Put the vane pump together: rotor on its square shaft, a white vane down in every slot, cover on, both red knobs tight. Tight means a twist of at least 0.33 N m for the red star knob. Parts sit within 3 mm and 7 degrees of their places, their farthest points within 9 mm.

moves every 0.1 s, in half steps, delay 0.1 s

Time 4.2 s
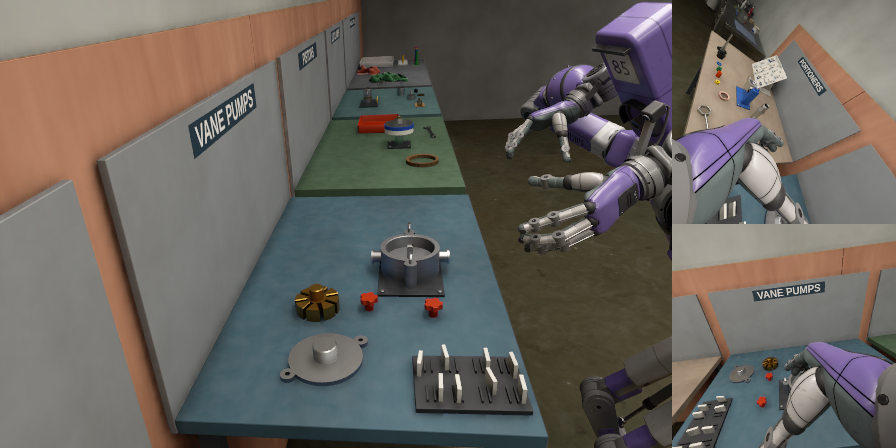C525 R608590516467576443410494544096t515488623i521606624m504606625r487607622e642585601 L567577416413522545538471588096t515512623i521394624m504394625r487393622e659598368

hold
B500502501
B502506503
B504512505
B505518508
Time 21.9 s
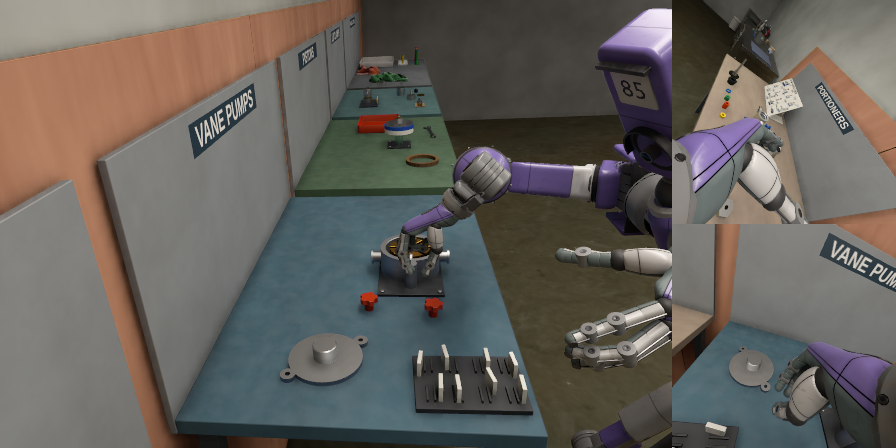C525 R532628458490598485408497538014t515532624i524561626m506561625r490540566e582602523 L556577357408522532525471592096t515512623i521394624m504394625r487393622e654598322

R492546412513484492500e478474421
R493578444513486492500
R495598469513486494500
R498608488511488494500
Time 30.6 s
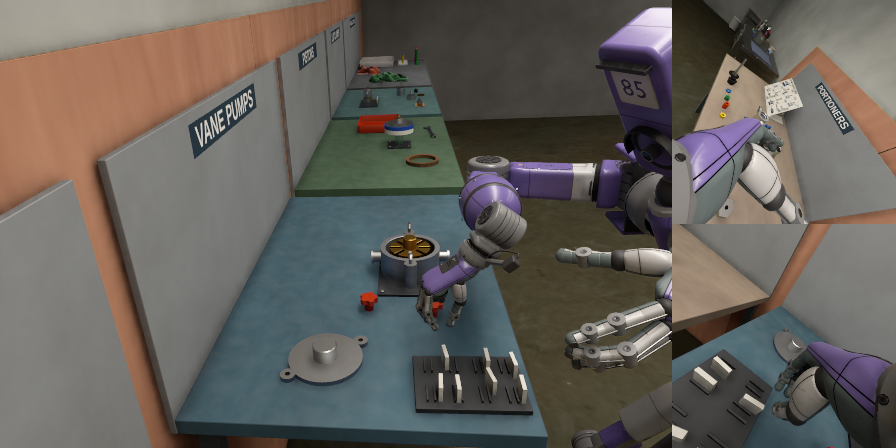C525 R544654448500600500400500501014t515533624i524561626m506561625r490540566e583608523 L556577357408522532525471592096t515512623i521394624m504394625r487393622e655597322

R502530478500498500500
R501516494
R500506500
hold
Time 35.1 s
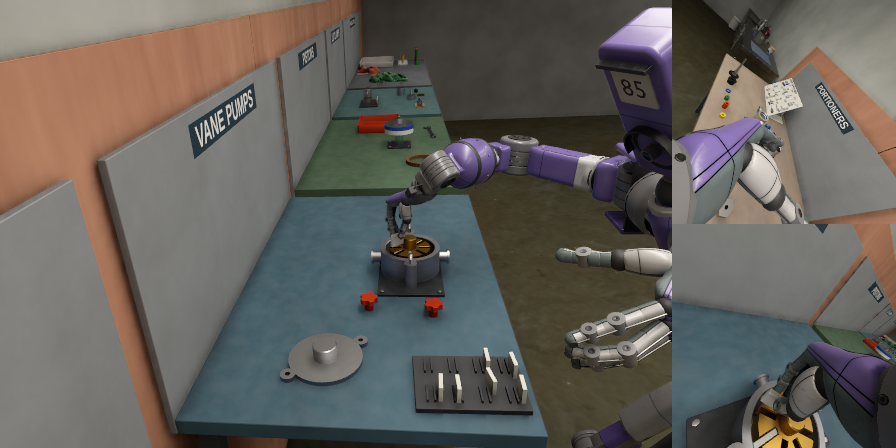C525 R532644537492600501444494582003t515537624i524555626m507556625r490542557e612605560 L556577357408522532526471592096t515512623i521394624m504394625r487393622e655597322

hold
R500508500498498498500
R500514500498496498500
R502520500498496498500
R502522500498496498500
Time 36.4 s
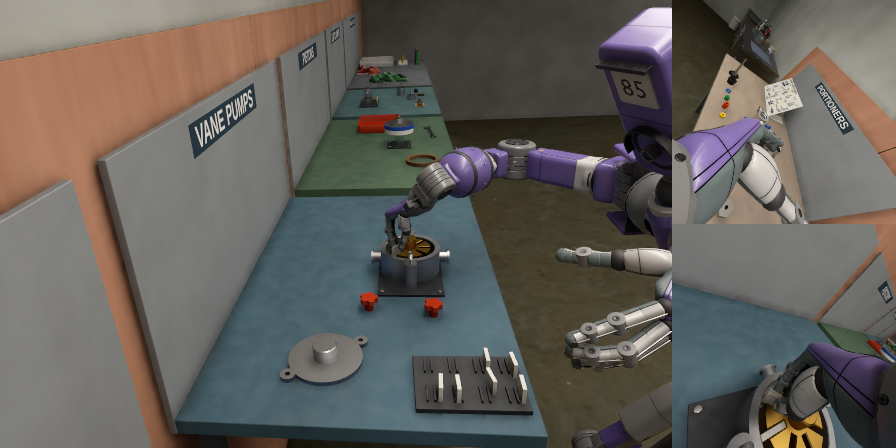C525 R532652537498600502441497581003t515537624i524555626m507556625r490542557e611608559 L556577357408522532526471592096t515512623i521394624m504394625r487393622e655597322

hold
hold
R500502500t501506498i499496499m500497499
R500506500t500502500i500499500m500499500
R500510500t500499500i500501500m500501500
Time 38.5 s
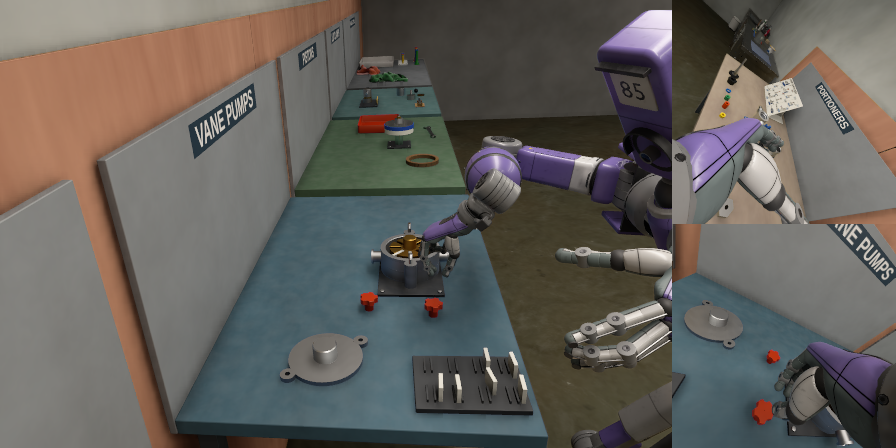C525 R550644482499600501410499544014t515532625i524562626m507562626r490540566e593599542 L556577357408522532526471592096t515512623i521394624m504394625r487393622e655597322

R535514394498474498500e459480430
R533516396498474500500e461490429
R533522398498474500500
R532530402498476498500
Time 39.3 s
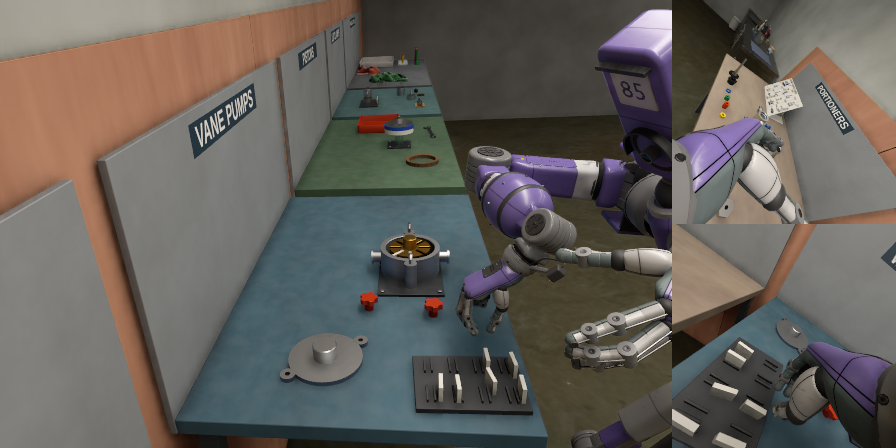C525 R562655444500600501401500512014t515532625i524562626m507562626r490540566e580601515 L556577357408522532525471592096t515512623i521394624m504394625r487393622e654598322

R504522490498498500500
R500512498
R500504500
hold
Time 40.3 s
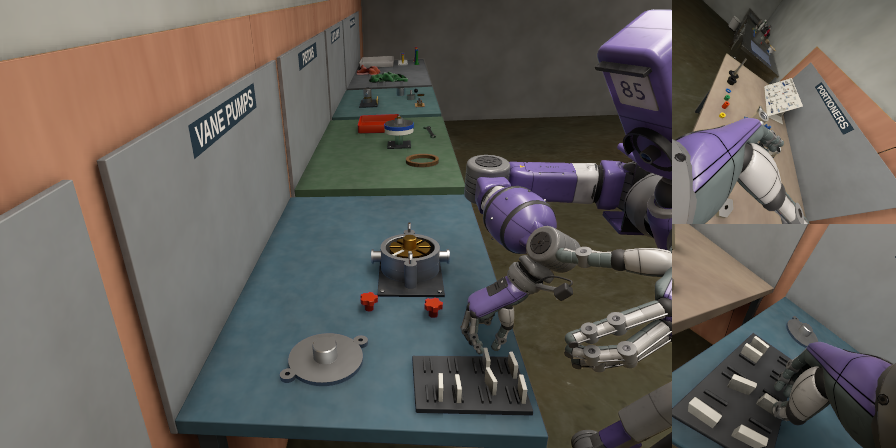C525 R563660442500600500401500511014t515532625i524562626m507562626r490540566e579604514 L556577357408522532526471592096t515512623i521394624m504394625r487393622e654598322

R500524500t500504500i499495500m500496500
R500518500t500506500i499493500m500494500
R500512500t500506500i499493500m500494500
Rt500506499i500492499m500494499
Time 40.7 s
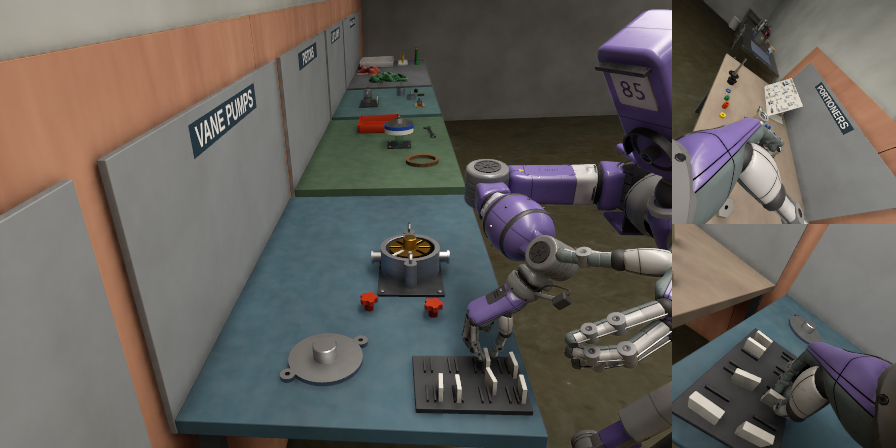C525 R563664442500600500401500511005t515536625i524556626m507557626r490540566e579606514 L556577357408522532526471592096t515512623i521394624m504394625r487393622e654598322

Rt500503499i500497499m499498499
Rt501508497i499496498m499497498r500500498
Rt501510497r500500497
Ri499495498m500496498
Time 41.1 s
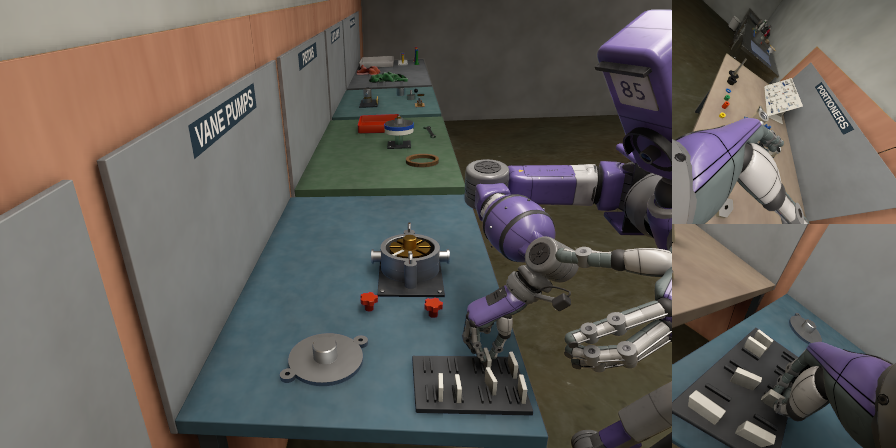C525 R563664441500600500401500511004t515537625i524555626m506556626r490540564e579606514 L556577357408522532526471592096t515512623i521394624m504394625r487393622e654598322

Rr500500497
R500498500r500500497
R499488504
R498474512500504502500r500500497
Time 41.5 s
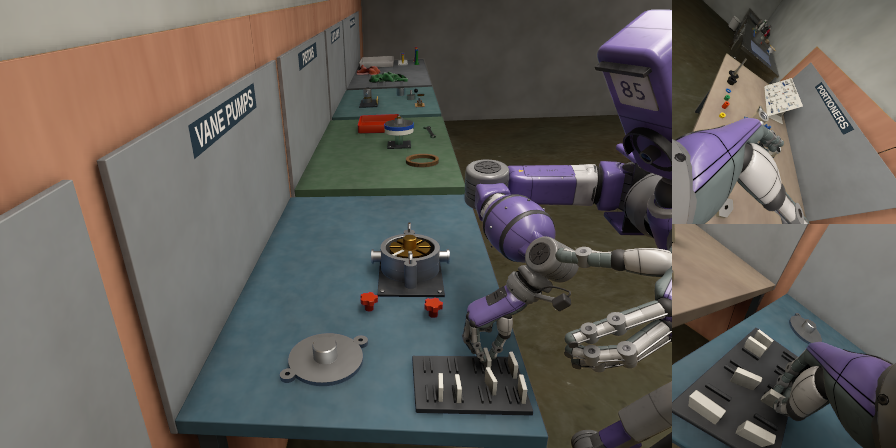C525 R563663442500600500401500511003t515537625i524555626m507556625r490540561e579606514 L556577357408522532526471592096t515512623i521394624m504394625r487393622e654598322

R495464528502512500500
R494460539502522500500
R490464547502532498500r500501499e507458517
R490476549502536498500e509442510
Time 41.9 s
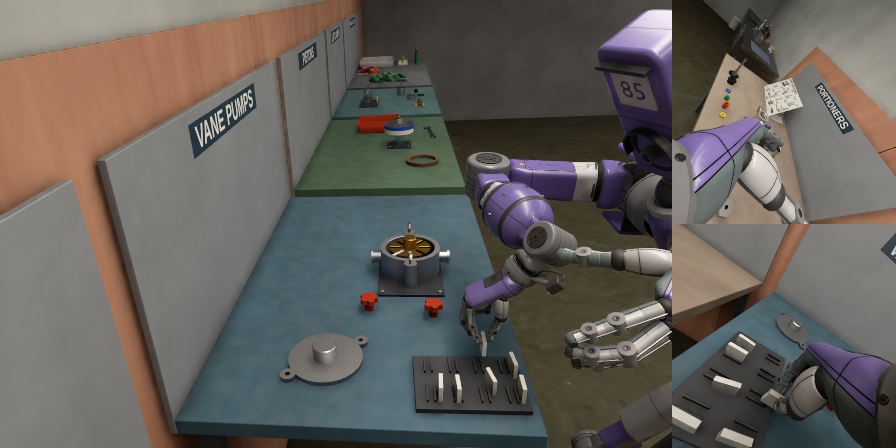C525 R562656449500600501403500525003t515537625i524555626m507556625r490540559e581600518 L556577357408522532526471592096t515512623i521394624m504394625r487393622e654598322

R490482549502540498500e513434510
R492486551502540500500t502509497r500501499e513440508
R492486551502540500500e513452508
R491488553502540498500e515454508
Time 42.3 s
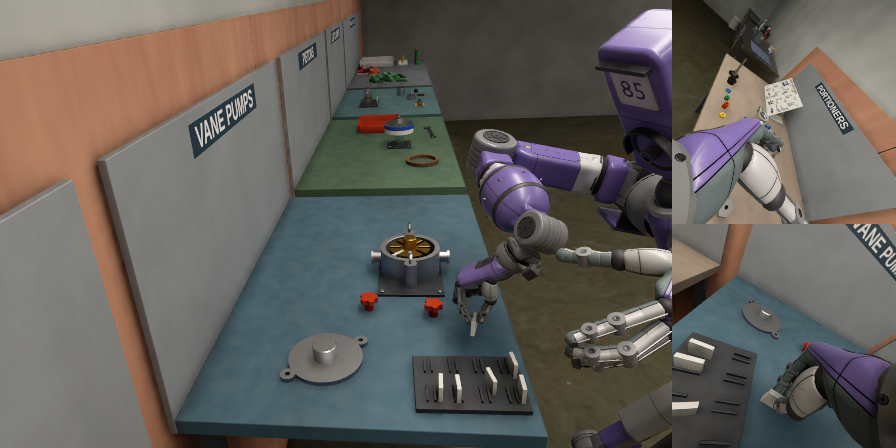C525 R560653459501600501414500550003t515537625i524555626m507556625r490542557e583588519 L556577357408522532526471592096t515512623i521394624m504394625r487393622e654598322

R489488553502540498500e515460510
R489488553502538498500e517458509
R491488553502540498500e514470512
R491488553502540500500e515472510
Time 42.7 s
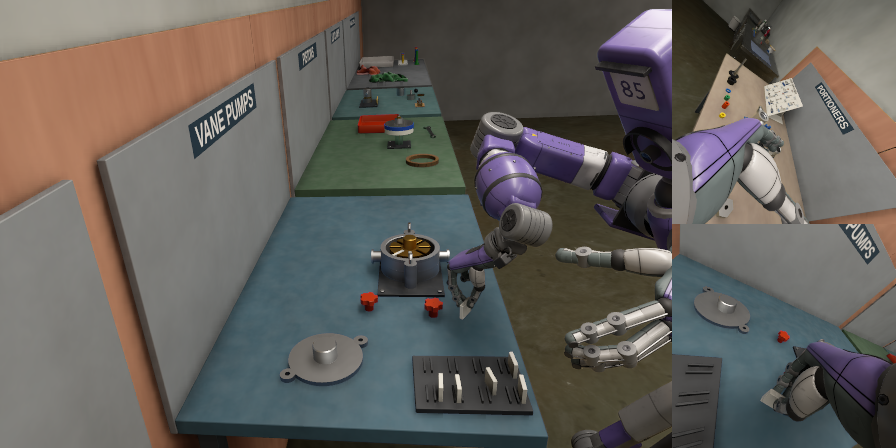C525 R558650470502600502431500572003t515537624i524555626m507556625r490542557e586580522 L556577357408522532526471592096t515512623i521394624m504394625r487393622e654598322

R489488553502540500500e515472508
R490490551502538498500e514478512
R492488551502538498500
R491488553502540498500
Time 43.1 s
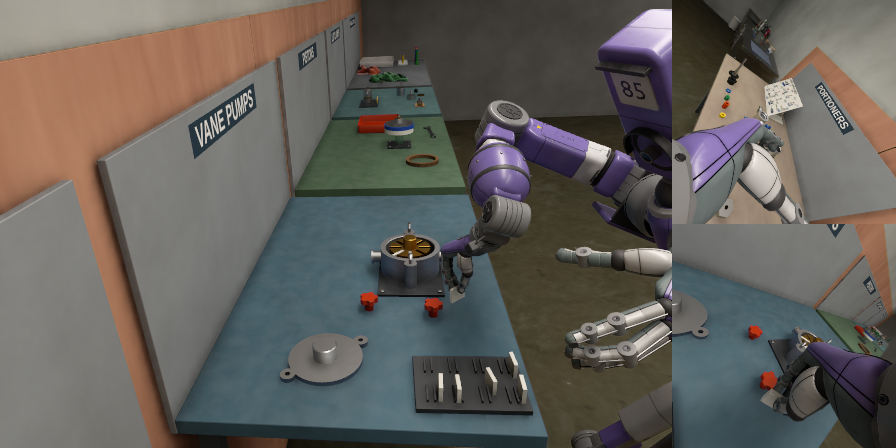C525 R556648481503600502454500589003t515537624i524555626m507556625r490542557e589576525 L556577357408522532526471592096t515512623i521394624m504394625r487393622e654598322

R491488553502540498500e510494516
R491490553502538498500e513480508
R491488553502538500500e515478508
R489488553502540500500
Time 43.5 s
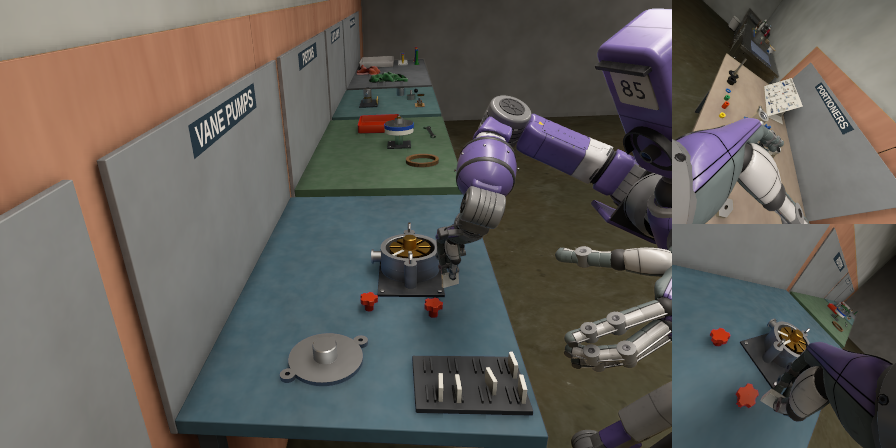C525 R555646492505600502481499598003t515537624i524555626m507556625r490542557e592573528 L556577357408522532526471592096t515512623i521394624m504394625r487393622e655597322

R490488551502540498500
R489488553502540498500
R491490553502538500500
R492490551502538500500
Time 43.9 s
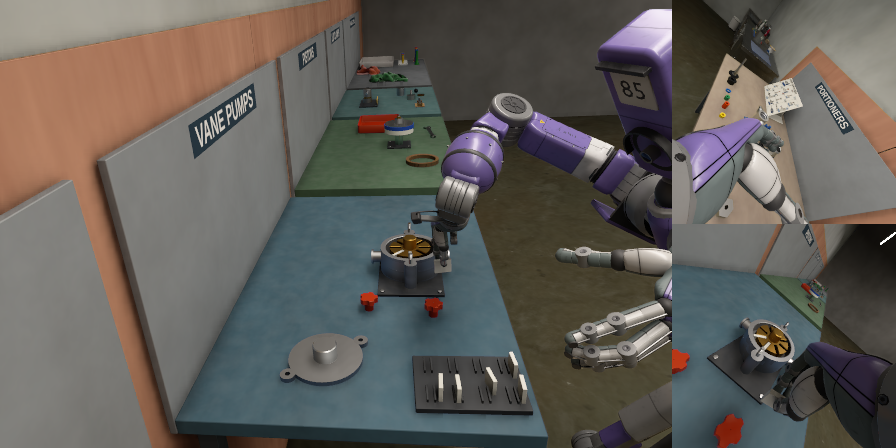C525 R553643503506600502509498600003t515537624i524555626m507556625r490542557e593574531 L556577357408522532526471592096t515512623i521394624m504394625r487393622e655598322

R491488553504538499500
R491488553502538498500
R491490553502540500500
R491490553502540500500
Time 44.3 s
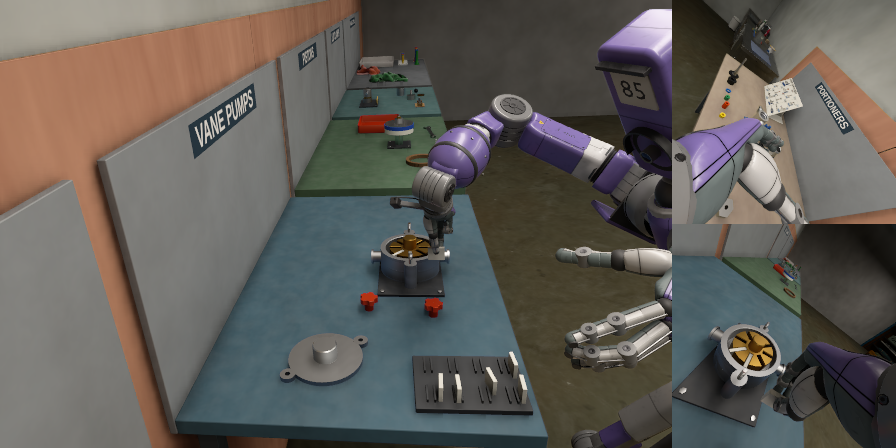C525 R551641514507600501536497593003t515537624i524555626m507556625r490542557e595576534 L556577357408522532526471592096t515512623i521394624m504394625r487393622e654598322

R489490553502538498500
R489490553502538498500
R491492553502540498500e500504502
R492496551502538500500e498502500
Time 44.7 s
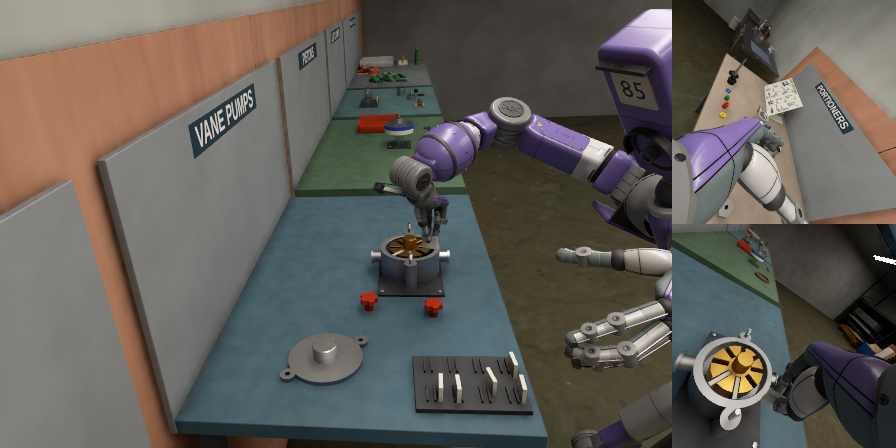C525 R549639525508600500561495579003t515537624i524555626m507556625r490542557e595578536 L556577357408522532526471592096t515512623i521394624m504394625r487393622e654598322

R492500547502536500500e498504500
R493508543502532500500e494510499
R495514534502524500500e494512499
R496520522502514500500
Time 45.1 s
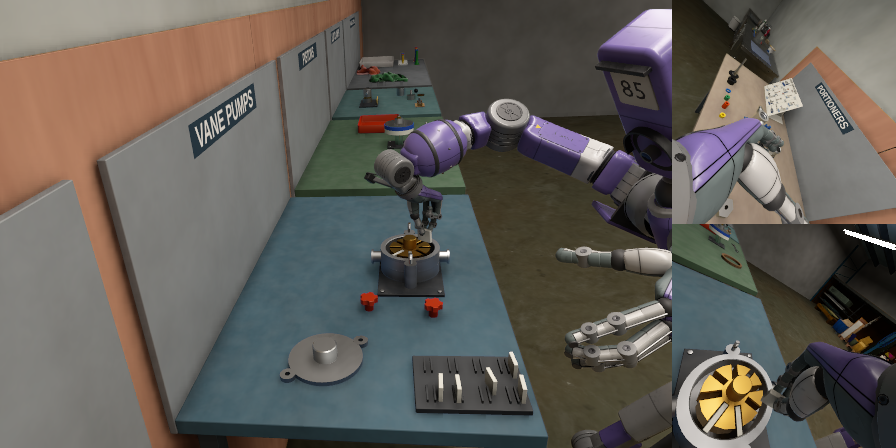C525 R548640534508600499577494564003t515537624i524555626m507556625r490542557e594579536 L556577357408522532526471592096t515512623i521394624m504394625r487393622e654598322

R498520514502508500500
R499516508
R500510502
hold
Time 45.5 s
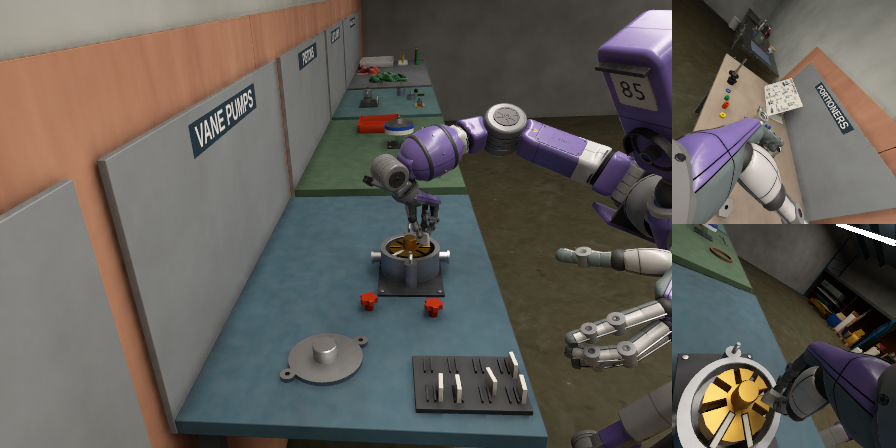C525 R548644536508600500579494561003t515537624i524555626m507556625r490542557e594581536 L556577357408522532526471592096t515512623i521394624m504394625r487393622e654598322

hold
R498500500
hold
hold
R500508500498502502500
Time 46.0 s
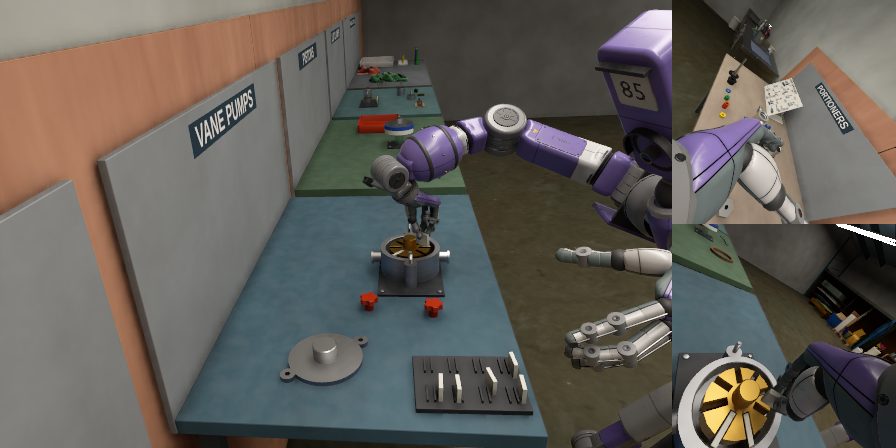C525 R547644536508600500579494561003t515537624i524555626m507556625r490542557e593581536 L556577357408522532526471592096t515512623i521394624m504394625r487393622e654598322

R500516498497504504500
R500522498497504504500
R500522498497504504500
R500518500
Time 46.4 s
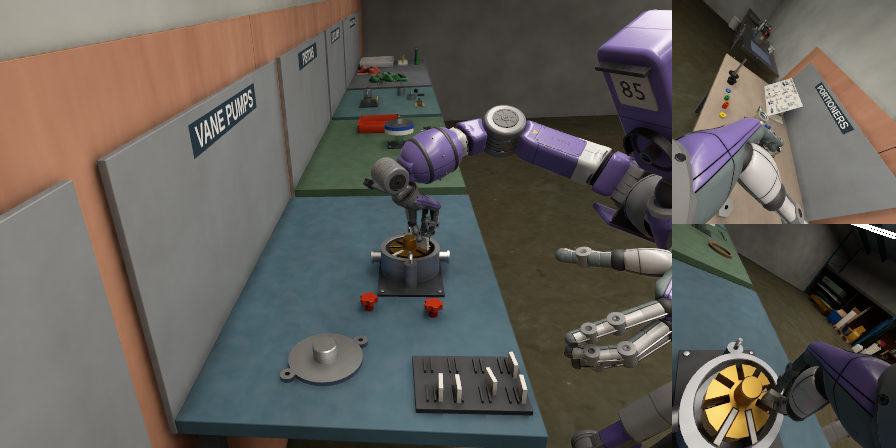C525 R547647535506600498580496559003t515537624i524555626m507556625r490542557e594583537 L556577357408522532526471592096t515512623i521394624m504394625r487393622e654598322

R500512500500502502500
R500512500504500503500
R500514500505500505500
R500514498505500505500
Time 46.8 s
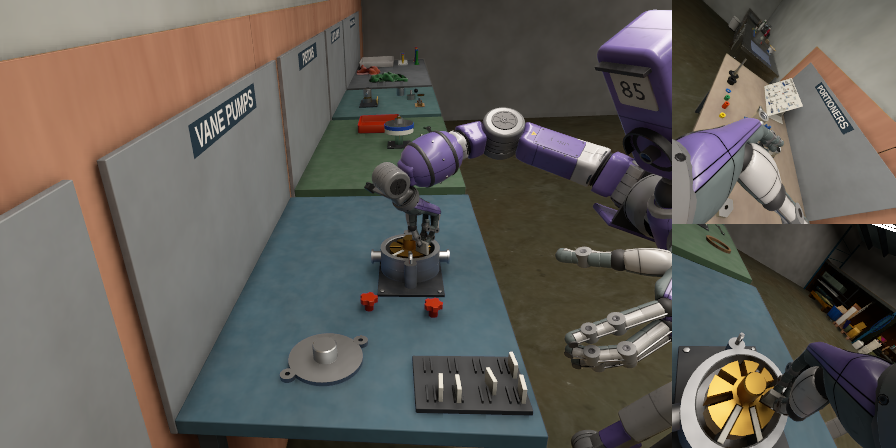C525 R547650535504600499581498558003t515537624i524555626m507556625r490542557e594584538 L556577357408522532526471592096t515512623i521394624m504394625r487393622e654598322

R500512498504500503500
R500508498
R500504498502500500500
hold
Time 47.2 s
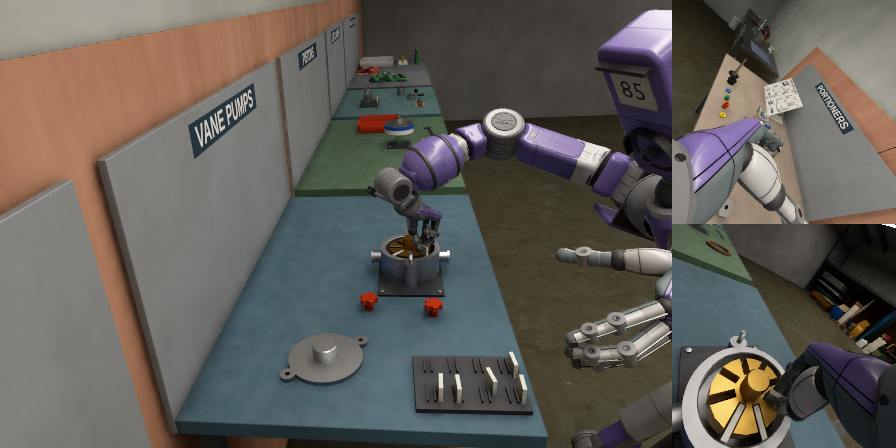C525 R547652535502600501581498558003t515537624i524555626m507556625r490542557e593584538 L556577357408522532526471592096t515512623i521394624m504394625r487393622e654598322

hold
R500502500t501507498m500497499
R500506500t500502500i500498500m500499500
R500508500t500499500i500501500m500501500
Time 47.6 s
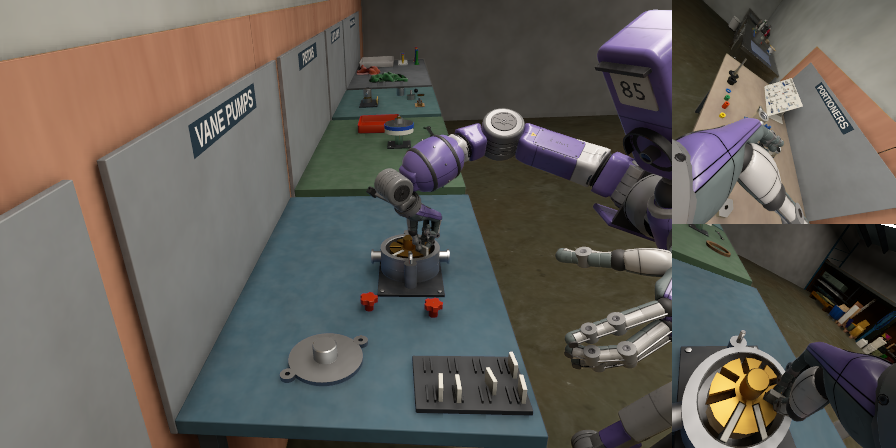C525 R547653535502600502581498558004t515537625i524555626m507556626r490542557e593585538 L556577357408522532526471592096t515512623i521394624m504394625r487393622e654598322

R500506500t500499500i500502500m500501500
R503496492t500498500i500502500m500502500
R505486483500496500500t500498500i500503500m500503500
R510482465500488500500t500496500i500504500m500504500
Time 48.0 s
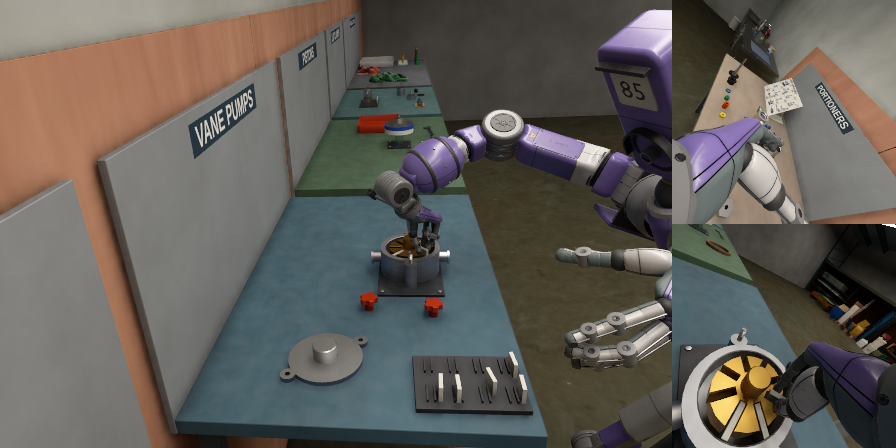C525 R548653534502600502581498558008t515534625i524557626m507558626r490542557e593584538 L556577357408522532526471592096t515512623i521394624m504394625r487393622e654598322

R514484450500478500500t500498499i499505499r500499504
R515492446500468500500i499503500r500499505
R515496446498462500500i500501500r500499506e504476490
R515500448498460500500r500499505
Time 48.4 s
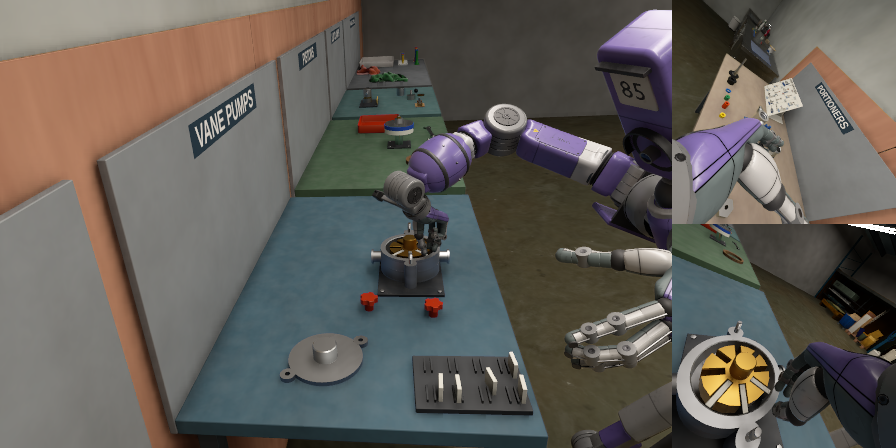C525 R550650524501600502570498572014t515532624i524562626m507562626r490541561e594580536 L556577357408522532526471592096t515512623i521394624m504394625r487393622e654598322

R515500446498460500500m499500499
R515502448500460498500r500500502
R515500446500460498500
R515500448498460500500
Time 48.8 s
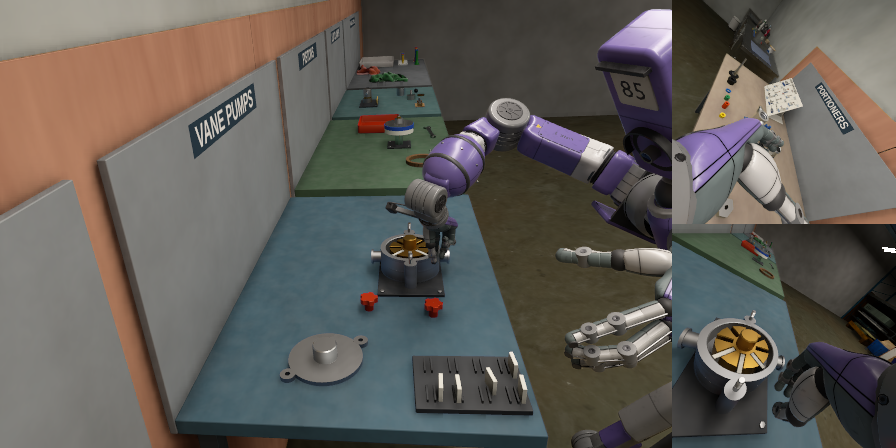C525 R553651513501600502546497589014t515532624i524562626m506561625r490540566e593577533 L556577357408522532526471592096t515512623i521394624m504394625r487393622e654598322

R517500448498460500500
R517502448498460500500
R515502448500460500500
R515500448500460500500e494484475
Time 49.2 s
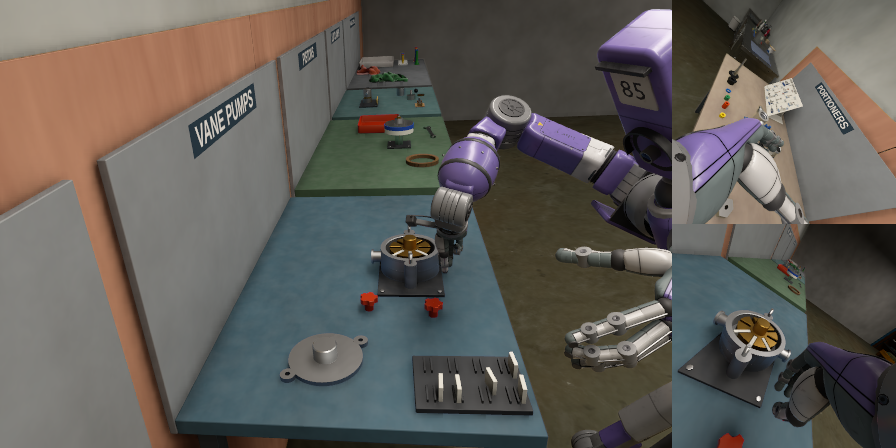C525 R556651502500600502519498598014t515532624i524562626m506561625r490540566e592575530 L556577357408522532526471592096t515512623i521394624m504394625r487393622e654598322

R515500446500460500500
R515500446498460498500
R515500448498460498500
R515500448498458500500
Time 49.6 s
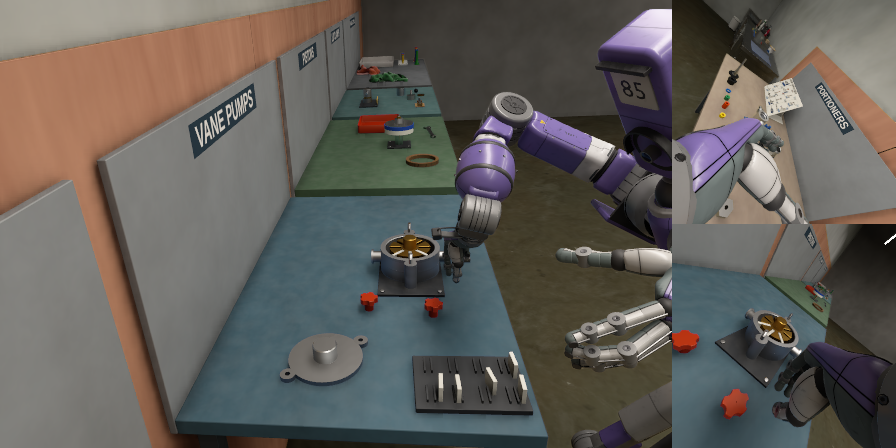C525 R559651491501600502491498600014t515532624i524562626m506561625r490540566e591572525 L556577357408522532526471592096t515512623i521394624m504394625r487393622e654597322

R515500448498460500500
R515502448500460500500
R515502446500460500500
R517500448498460500500e496490473
